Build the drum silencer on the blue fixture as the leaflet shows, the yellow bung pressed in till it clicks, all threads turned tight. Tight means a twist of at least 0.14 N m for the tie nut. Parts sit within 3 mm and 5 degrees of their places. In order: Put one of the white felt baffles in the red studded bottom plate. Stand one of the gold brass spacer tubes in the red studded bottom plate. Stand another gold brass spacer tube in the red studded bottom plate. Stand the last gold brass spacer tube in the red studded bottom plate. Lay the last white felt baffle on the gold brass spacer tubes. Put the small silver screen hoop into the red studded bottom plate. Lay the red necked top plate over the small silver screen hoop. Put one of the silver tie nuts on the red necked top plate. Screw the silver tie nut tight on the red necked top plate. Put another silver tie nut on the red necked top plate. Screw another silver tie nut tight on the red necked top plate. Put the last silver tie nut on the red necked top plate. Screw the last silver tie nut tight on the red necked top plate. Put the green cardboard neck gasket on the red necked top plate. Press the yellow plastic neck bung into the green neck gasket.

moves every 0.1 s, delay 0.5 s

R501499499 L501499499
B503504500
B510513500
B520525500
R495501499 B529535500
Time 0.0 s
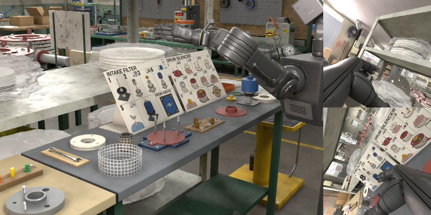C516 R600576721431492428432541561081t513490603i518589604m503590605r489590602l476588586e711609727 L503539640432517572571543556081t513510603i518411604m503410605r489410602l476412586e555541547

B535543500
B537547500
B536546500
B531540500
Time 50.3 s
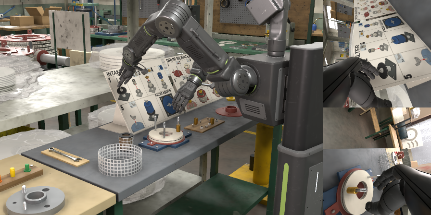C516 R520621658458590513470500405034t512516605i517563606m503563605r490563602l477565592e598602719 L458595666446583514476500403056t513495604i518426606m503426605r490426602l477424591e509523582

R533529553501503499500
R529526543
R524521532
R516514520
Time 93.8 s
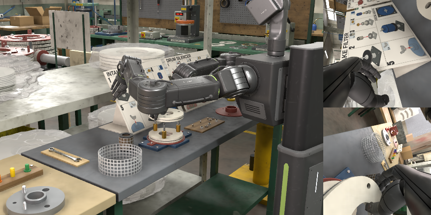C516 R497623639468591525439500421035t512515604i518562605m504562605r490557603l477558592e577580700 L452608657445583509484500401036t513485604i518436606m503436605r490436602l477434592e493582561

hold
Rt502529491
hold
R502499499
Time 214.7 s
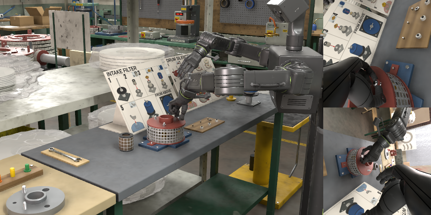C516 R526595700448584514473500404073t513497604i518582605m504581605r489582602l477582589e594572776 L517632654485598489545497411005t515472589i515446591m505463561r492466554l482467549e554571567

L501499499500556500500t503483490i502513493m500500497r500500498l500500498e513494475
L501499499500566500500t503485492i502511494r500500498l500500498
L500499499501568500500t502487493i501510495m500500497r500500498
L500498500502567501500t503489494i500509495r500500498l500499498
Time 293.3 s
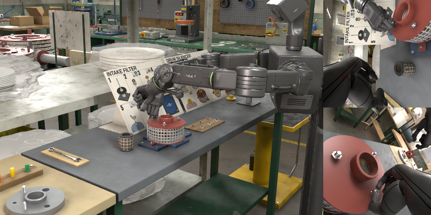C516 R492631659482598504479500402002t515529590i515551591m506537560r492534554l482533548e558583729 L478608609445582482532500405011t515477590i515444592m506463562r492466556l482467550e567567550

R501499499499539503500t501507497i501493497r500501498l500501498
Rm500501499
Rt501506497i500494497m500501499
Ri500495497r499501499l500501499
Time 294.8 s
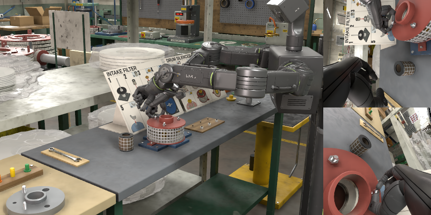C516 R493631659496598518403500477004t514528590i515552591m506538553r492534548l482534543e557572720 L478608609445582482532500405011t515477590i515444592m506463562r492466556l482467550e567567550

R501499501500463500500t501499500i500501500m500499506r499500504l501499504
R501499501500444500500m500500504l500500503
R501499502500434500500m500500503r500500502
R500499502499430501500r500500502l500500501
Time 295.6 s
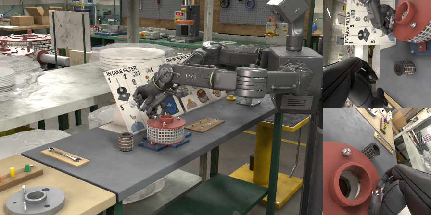C516 R493632659491598516418502443008t515525590i515555591m506536561r491534553l482533548e557572725 L478608609445582482532500405011t515477590i515444592m506463562r492466556l482467550e567567550

R501499501499524501500t500501499i500498499
R502499500500548500500t501509496i502491496m500500498r500501498l500500498
R502499500500563500500t502517491i503483490m500500497r500500497
R503499500499569501500t503517490i504483489l500500498e497468482
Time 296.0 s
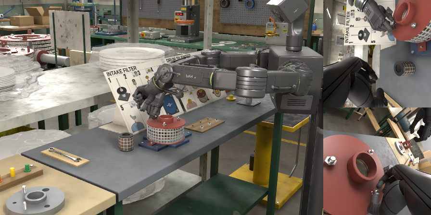C516 R492631659483598507473502404005t515527590i515553591m506536562r492534555l482533550e558580729 L478608609445582482532500405011t515477590i515444592m506463562r492466556l482467550e567567550

R502499499499572502500t503516491i503483490m500500497r500500498l501500498
R502499499499554503500t501509496i501490495m500500499l500500499
R501499499499514502500t500501500i501499500m500500501r500500501l500500501e499496492
R501499499499473502500t500499500i500501500m500500502 L501499501
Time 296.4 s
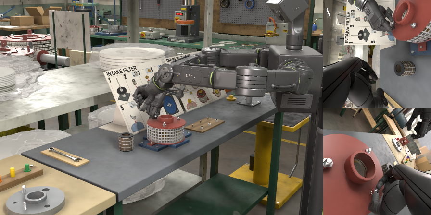C516 R492631659484598510453502412002t515529589i516551591m506536561r492534554l482533549e558578730 L478608609445582481532500405011t515477590i515444592m506463562r492466556l482467550e567566550

R501500500500446501500t501498500i501502500
R500499502500435501500t501498500
R499499502499432501500
R499498501498435501500t500500501i499500500m500500503r500500502l500500502
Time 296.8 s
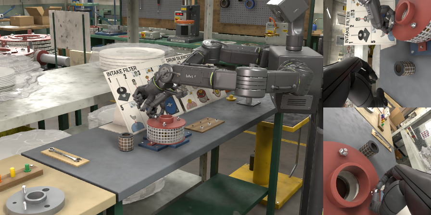C516 R493631659493598517409501460002t514529589i515551591m506536558r492534552l482533547e557570724 L478608609445582482532500405011t515477590i515444592m506463562r492466556l482467550e567567550

R500498501497453501500t501506499i500495498m500500501r500500501l500500501
R501498500497478501500t501513495i501489494m500500498r500501499l500500499
R501499500498511501500t502517491i503485491r500500497e501490504
R501499500500538501500t502515492i503487493m500500497l501500498
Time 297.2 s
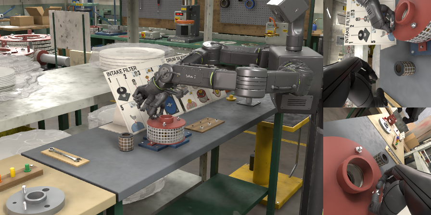C516 R493632659487598513439502421005t515527589i516552591m506536560r492534553l482533548e558572728 L478608609445582482532500405011t515477590i515444592m506463562r492466556l482467550e567567550

R502499500500556500500t501514493i502488493m500500497r500500498l501501498
R503499500500564500500t500512494i502490494r500500498
R503500500499568501500t500510495i501491495m500500497r500500498l500500498
R501499500499569502500t501508496i498492496l500500499
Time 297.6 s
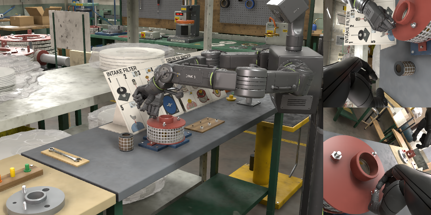C516 R492631658482598504480500402002t515529590i515550591m506536560r492534554l482533549e558581729 L478608609445582482532500405011t515477590i515444592m506463562r492466556l482467550e567567550

R500499500499539503500t501503499i501496499m499500500
R500499500499497502500t501499500i503499500m500500502r500500501l500500501
R500499501499460501500t501499500i503501500e503508520
R500499502500441500500t501498500i502502500
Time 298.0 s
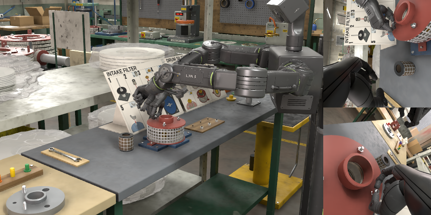C516 R493632659488598514432502427001t514529590i517550591m506536556r492534551l482534546e558571729 L478607609445582481532500405011t515477590i515444592m506463562r492466556l482467550e567567550

R500499502499435501500t501498500i501503500
R499498501499433502500t500498500i499502500m500500501r500500501l500500501
R500498501497441502500t500502500i495498500m499500506r500500504l500499504
R500499501497460502500t500505499i496497499m500500505l500499503
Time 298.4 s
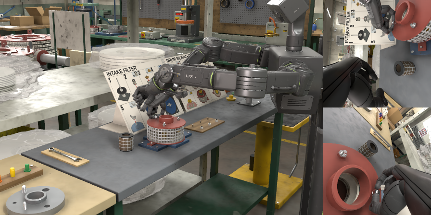C516 R493631659492598517411501454003t514528590i518550591m505536556r492534551l482534546e557567723 L478608609445582482532500405011t515477590i515444592m506463562r492466556l482467550e567567550

R501499501497488501500t501511496i499491496m500500501r500500501l501500500
R501500500499520501500t501512494i501490494m500500497r500500497
R502500500500544500500l501500498e501464500
R502500500500559500500t501512495m500500497l500500498e500463494
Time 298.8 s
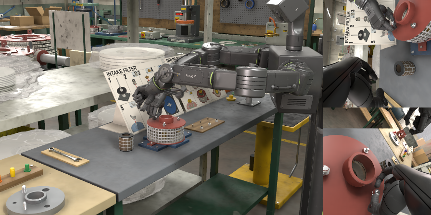C516 R493632659485598511451503413006t515526590i519553591m506536557r492534551l482534547e558574729 L478608609445582482532500405011t515477590i515444592m506463562r492466556l482467550e567567550

R502500500499565500500t501511495i502490495m500500497r500500498l500500498
R502500499499570501500r500500498l500500498
R501499499499563502500t501507497i501493497
R501499499499527502500t500502499i500498499m500500501r500500501l500500501
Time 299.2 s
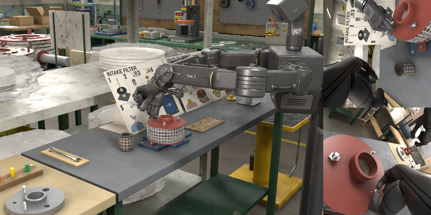C516 R492631659482598506469501405002t515529589i515551591m505536559r492534553l483533548e558579729 L478608609445582482532500405011t515477590i515444592m506463562r492466556l482467550e567567550

R501500499499485502500t501499500i500501500
R501500500500453501500t501498500
R500500502500438501500t501498500i500503500
R499498502499434501500
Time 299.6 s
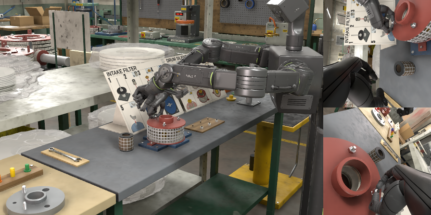C516 R493631659492598516417502444002t514530589i515551591m505536556r492534550l482533546e558569726 L478608609445582481532500405011t515477590i515444592m506463562r492466556l482467550e567567550

R499498502498433501500t500500501i500500501m500500505r500500504l500500503
R499498501497447502500t500504499i500497499
Rt501511495i501490495m500501501r500501501l500500501
R501499500498499501500t502517491i503485491m500500497r500500498l500500498e500500500 Le498500502
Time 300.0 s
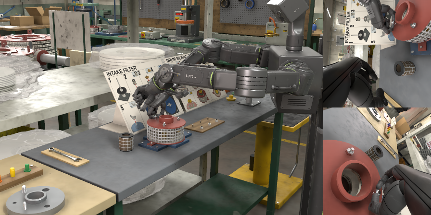C516 R493632658490598515422502437004t514528590i515552591m505536557r492534551l482533547e558569725 L478608609445582482532500405011t515477590i515444592m506463562r492466556l482467550e567567550

R502499500499528500500t502517491l501500498e501478504
R502499500500550500500m500500497r500500498l501501498
R503500499500561500500t501515492m500500497r500500498l501501498
R503500499499567501500t501513493i503488493r500500498e498462477
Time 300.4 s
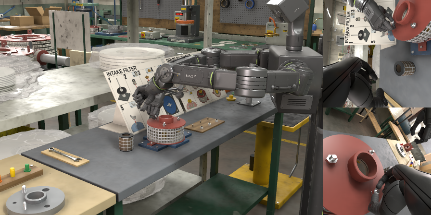C516 R492632659482598506475501403003t515528590i515551591m505536561r492533555l482533549e558579729 L478608609445582482532500405011t515477590i515444592m506463562r492466556l482467550e567567550

R502500499499571501500t501512494i502489494m500500497r500500498l500500498
R501499499499554503500t501506497i499494497m500500499r500500499l500500499
R500499499499514503500t502500500i496498499m500500501r500500501l500500501
R500499501500474502500t502499500i499501500
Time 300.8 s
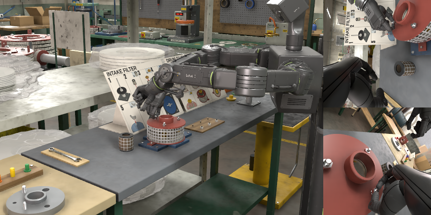C516 R492631659484598510452501412002t515530590i515551591m505536557r492534552l483534547e558576730 L478607609445582481532500405011t515477590i515444592m506463562r492466556l482467550e567567550

R500500502500447501500t502498500i499502500
R500500502500437501500i499503500
R499499501499433501500
R499498501498436501500t500500501i500501501m500500506r499500504l500499504
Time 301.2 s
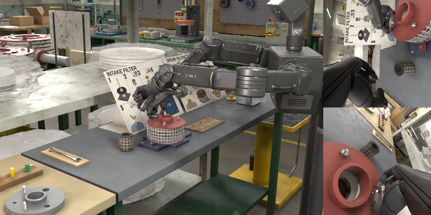C516 R493632659494598517409501459002t513529590i516551591m505536555r492534550l482534545e558566722 L478608608445582482532500405011t515477590i515444592m506463562r492466556l482467550e567567550

R499498501497452501500t501507498i501494498m500500505r499500503l500499503
R500499501497475501500t501514493i502487494m500501501r500501500l500499500
R501499500498508501500t502520489i503483490m500500497r500500497l500500498e501492502 Le498499502
R501499500499536501500t502517491i503486492
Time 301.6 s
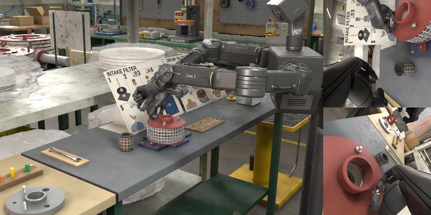C516 R493632659487598513438502422005t515527590i515553591m505536556r492534551l482534546e558569727 L478608609445582481532500405011t515477590i515444592m506463562r492466556l482467550e567567550

R502500500500555500500t501516492i503487492m500500497r500500498l501501498
R503500500499563500500t500514493i502488493r500500498e499464487
R502500499499568500500t500512494i502489494m500500497r500500498l501501498
R502500499499571501500t501511494i502490494r500500498l500500498
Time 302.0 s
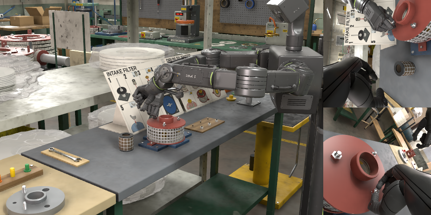C516 R492632659482598504480501402002t515529590i515551590m505536560r492534554l482533549e558580729 L478608609445582482532500405011t515477590i515444592m506463562r492466556l482467550e567567550

R501499499499559503500t501509495i502491495m500500498r500500498l500500498
Rt501508496i502492496m500501498r500501498
R501499500500519503500l500501499
Ri501493496m500501499
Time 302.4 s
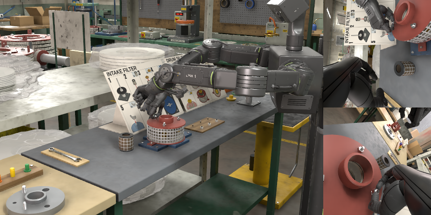C516 R493632659487598514434502425002t515530590i515551591m505537556r492534551l483534546e558570728 L478608609445582481532500405011t515477590i515444592m506463562r492466556l482467550e567567550

Rt501507497r500501499l500501499
Ri500494497
Ri501495497
Rt501506497r499501500
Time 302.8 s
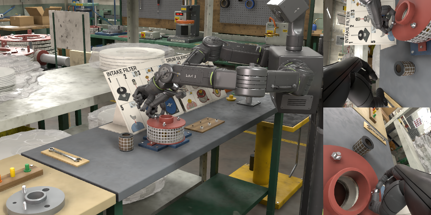C516 R493632659495598518404501470002t515529590i515551591m505537554r492534548l482534544e557566720 L478608609445582481532500405011t515477590i515444592m506463562r492466556l482467550e567567550

Rt501503499i501498499
Rt500499500i499500500r500499500
Ri500501500r501499500
Rt500498500i500502500
Rt500498500i500503500
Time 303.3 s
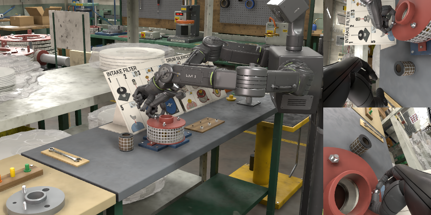C516 R493631659495598518403500477003t514529590i515551591m505538553r492536547l482535543e557566718 L478608609445582482532500405011t515477590i515444592m506463562r492466556l482467550e567567550

Ri500502500
hold
R501499500500499500500t500499500m500499503r500499502l500499502
R501499500500484500500t500498500i499500500m500500505r499499505l500498505
R501499500500463499500i499501500m500500505l500499503
R501500501500445499500m500500505e505510532
R501499502499435500500i500501501m500500504r500500502l500500501
R500498502498432501500m500499504
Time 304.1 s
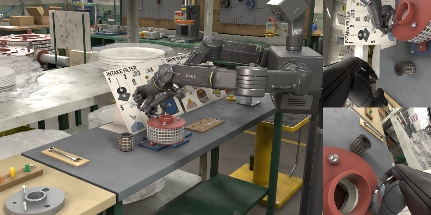C516 R493632659495598518403500477007t514526590i515554591m505538553r492535547l482535543e557566718 L478608609445582482532500405011t515477590i515444592m506463562r492466556l482467550e567567550

R499498502498432501500r500500502
R498498501497440502500t500504501i500496500r500500503l501499503
R499499501497458502500t501504499i501495498r500500502
R501499501497485501500t501500500i500499500
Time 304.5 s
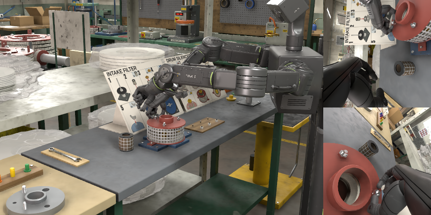C516 R493632658492598517413502451009t514525590i515554591m505537558r491534552l482534546e558567723 L478608609445582482532500405011t515477590i515444592m506463562r492466556l482467550e567567550

R501499501499517501500t500501499i500497499e501486503 Le498499502
R502499501500543500500t501510495i502489495m500500498r500500498l500501499
R502499500500558500500t502518490i504482489m500500497l501500498e500462494
R503499500499564501500t502515492i503485491r500500497l501500498
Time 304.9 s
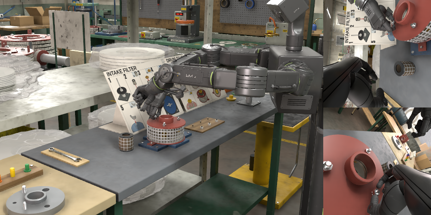C516 R492632659484598509464502407007t514525590i515554592m505536562r492534554l482533548e558577729 L478608609445582482532500405011t515477590i515444592m506463562r492466556l482467550e567567550

R503499500499569501500t502514493m500500497l501500498
R503499499499565502500t501510495i502489494m500500498
R502499499499531502500t500503498i500496498m500500501r500500501l500500501
R502499499499489502500t500499500i500500499
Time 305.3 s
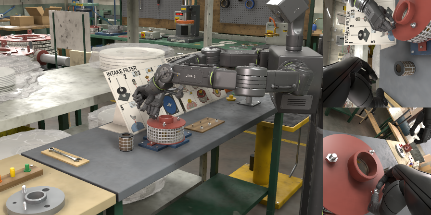C516 R492632659483598508464501407002t515528589i515550591m505536562r492534555l482533550e558576729 L478608609445582482532500405011t515477590i515444592m506463562r492466556l482467550e567566550

R502499500500455501500t501498500i500501500
R501499501500439501500t501497501i500502500
R500499502499434501500t501498500i500502500
R499499502498432501500t500500501m500500502r500500502l500500501
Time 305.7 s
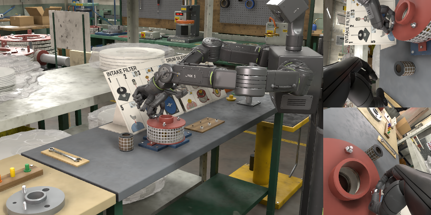C516 R493632659493598517413502450002t514529590i515550591m506536558r492534552l483533547e558567724 L478608609445582481532500405011t515477590i515444592m506463562r492466556l482467550e567566550

R499498501497444502500t500502500i500498500
Rt500509497i501492497m500501500r500501500l500501500
R501499500498495501500t502516492i503485492m500500498r500500497l500500498e500502500 Le498499502
R501500501500526501500t502516492m500500497
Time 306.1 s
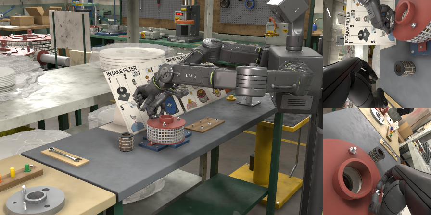C516 R493632659489598515426502432005t515527590i515552591m506536560r492534554l483533548e558570727 L478608609445582482532500405011t515477590i515444592m506463562r492466556l482467550e567566550

R502500501500549500500t501513494i502489494m500500497r500500498l501500498
R503500500500561500500m500500497r500500498l501501498e500464493
R502500500499566501500t500510495i502490495m500500497r500500498
R502500500499570501500t501508496i502491495r500500498l500500498
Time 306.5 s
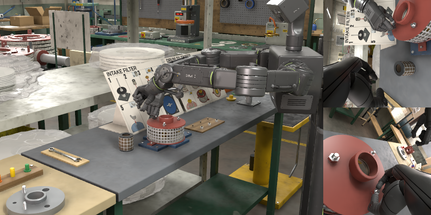C516 R492632658482598505478501402003t515528590i515550591m506536561r492534555l482533549e558580729 L478608609445582482532500405011t515477590i515444592m506463562r492466556l482467550e567566550

R501499500499557503500t501505498i501494497l500500499
R501499500499518503500t500501500i500499500m500500501r500500501l500500501
R501500500499478502500t500499500i500501500
R501500500500449501500t501498500i500502500
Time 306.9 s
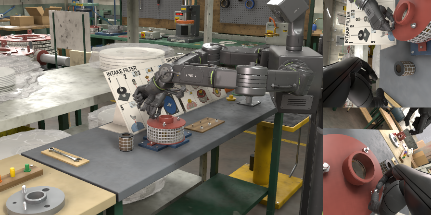C516 R492632659485598512446502416002t515529590i515551591m506536557r492534552l483533547e558573729 L478607609445582482532500405011t515477590i515444592m506463562r492466556l482467550e567566550

R500500501500437500500t501497500i500503500m500500501
R499498501499433501500
R499498501498434501500t500501501i500498500m500500506r500500504l500499504
R499498501497450502500t500504499i500496498m500500505l500499503
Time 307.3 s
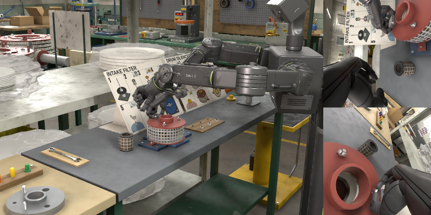C516 R493632659493598517408501460002t514529590i515551591m506536556r492534550l482534545e557568722 L478608609445582482532500405011t515477590i515444592m506463562r492466556l482467550e567566550

R501499501497472501500t501512495i502490495m500500501r500500501l500500501
R501499500498505501500t502516491i503486492m500500497r500500497l500500498e500495502
R502499500499534500500l501500498
R502499500500553500500t501515492m500500497l501500498
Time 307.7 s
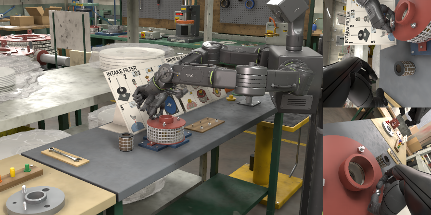C516 R493632659486598513444503417006t515526590i515554591m506536557r492534551l482534546e558573729 L478608609445582481532500405011t515477590i515444592m506463562r492466556l482467550e567566550

R503499500500563500500t500514493m500500497r500500498l501501498
R503500499499568501500t500513494i502489494r500500498
R502500499499571502500t500510495i502490495m500500498
R502499499499546503500t500505498i501495498m500500499
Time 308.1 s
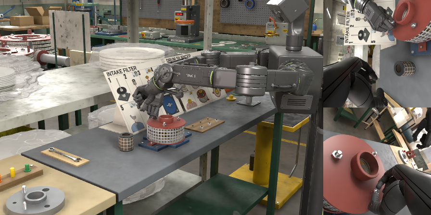C516 R492632659482598504479500402003t515528590i515551590m506536560r492534553l482533548e558581729 L478608609445582482532500405011t515477590i515444592m506463562r492466556l482467550e567566550

R501499500499505503500t501500500i500499500m500500501r500500501l500499501
R501500500499467502500t501499500i500501500e502506517
R500500501500444501500t502498500i500502500l500500501
R500499502500436501500t501497500i500502500
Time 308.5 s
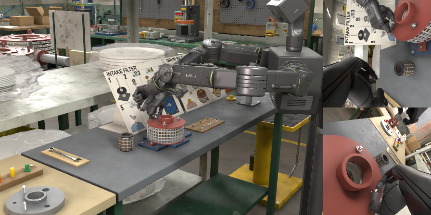C516 R493632659489598515428502430002t515529590i515551591m506536556r492534551l483534546e558569727 L478607609445582482532500405011t515477590i515444592m506463562r492466556l482467550e567566550

R499498501499433501500
R499498501498438501500t499500500i500499500m499500506r499500504l500500504
R500498501497456501500t500508498i501494498m500500505r499500503l500500502
R501499501497482501500t499502500i500498500m500501504r500500503l500500503
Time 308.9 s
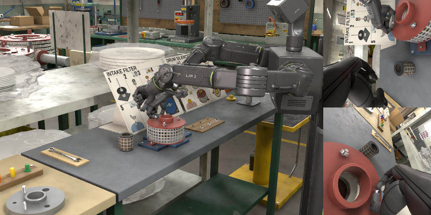C516 R493632659491598516413501450003t515528590i515551591m506536556r492533551l483533546e558567724 L478608609445582482532500405011t515477590i515444592m506463562r492466556l482467550e567566550

R501499501499514501500t500506498i501495498m500501500r500501500l500499500
R501500500500540500500t500505498m500500498r500501498l500500499e501468500
R502500500500556500500m500500497r500500498l500500498e500461494
R502500500499564501500t501506498i501494497r500500498l501500498
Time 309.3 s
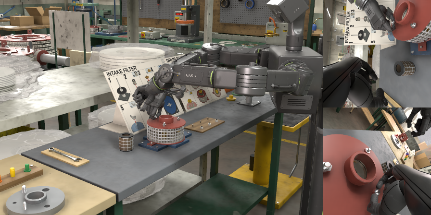C516 R492632658483598509463502407006t516526590i515553591m505536558r492533552l482533548e558576729 L478608609445582481532500405011t515477590i515444592m506463562r492466556l482467550e567566550

R502500500499569501500t501507497i501493497m500500498r500500498l501500498
R502499500499567502500t501506498i501494497m500500498
R501499500499535502500t500502500i500498499m500500499r500500501l499500500
R501499500499493502500t500499500i500500499m500500501l500500501
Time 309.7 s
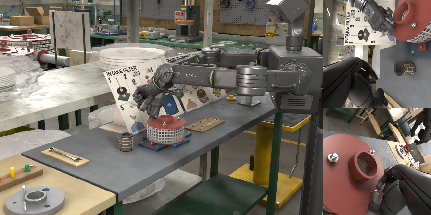C516 R492632659482598506472501404003t515528590i515551591m505537561r492534554l482533550e558577729 L478608609445582482532500405011t515477590i515444592m506463562r492466556l482467550e567566550

R501499500500458502500t500498500i500501500l500500501
R500500502500440501500t501497500i500503500
R500499502500434501500
R499498502499432501500t500499500
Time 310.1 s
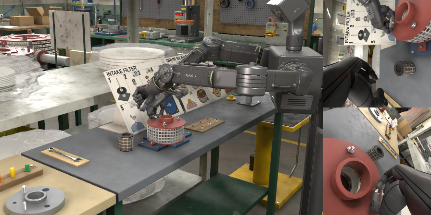C516 R493632659493598517414502449002t514529589i515551591m505537558r492534551l483533547e558567724 L478608609445582481532500405011t515477590i515444592m506463562r492466556l482467550e567566550

R499498500497443502500t500501500i499499500m500500504r500500502l500500502
R500498500497462501500t501509497i501491497m500500502r500500501l500500501
R501499500497492501500t500502501i500497501m500500503r500500502l500500502
R501499501499523501500t500502500i500499500m500500501r500500501l501500500e501481503 Le498499502
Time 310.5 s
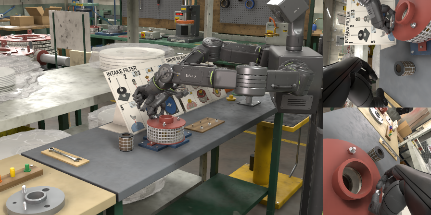C516 R493632659489598515425502434005t514527589i515552591m505537559r492534553l482533548e558569727 L478608609445582482532500405011t515477590i515444592m506463562r492466556l482467550e567566550

R502500501500546500500t500504499i500498499m500500499r500500499
R502500501500559500500m500500498l500500498e499463492
R503500500499565501500m500500498r500500498
R502500500499570501500i501496498m500500498
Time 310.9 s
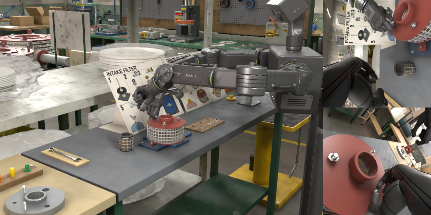C516 R492632658483598507473502404006t514527589i515553591m505536561r492534554l482533549e558580729 L478608609445582482532500405011t515477590i515444592m506463562r492466556l482467550e567566550

R501499500499567503500t502504499i501494498m500500498r500500498l500501499
R501498500499549503500t502504499i501494497m500500498r500501498
Rt502505499i501493497m500500498l501501498
R501499500t502506498i502493496r500501498
